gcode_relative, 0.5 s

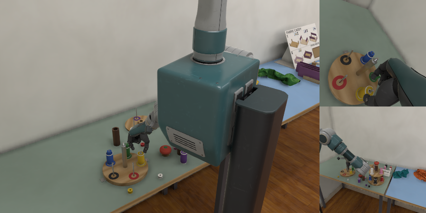R 422 -138 114, -1 0 -100, 95 30 0, 24, tips 15 19 124, 15 74 126, 6 44 74, -10 41 66, -22 40 58. Base. Camera -274 576 885, 55 -67 -50, -78 -63 -1

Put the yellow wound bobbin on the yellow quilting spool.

G91 G1 X-43.8 Y87.4 Z-22.1 A0.0 B-0.1 C13.8 S24.2
M100 (little) 1.0 -1.1 0.9
